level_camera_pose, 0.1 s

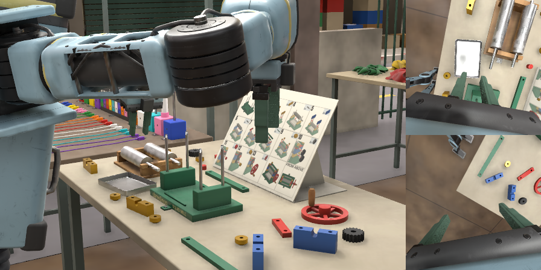R 109 226 1014, 0 100 0, 27 0 96, 110. L -190 370 1655, -15 97 20, 86 3 51, 30. Base. Camera 544, 0 23 97, 100 2 0
R527557503500600500527500596110 L453592664485597520586503551030 B500500500

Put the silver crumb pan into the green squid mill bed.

L443600665483596522583502555030
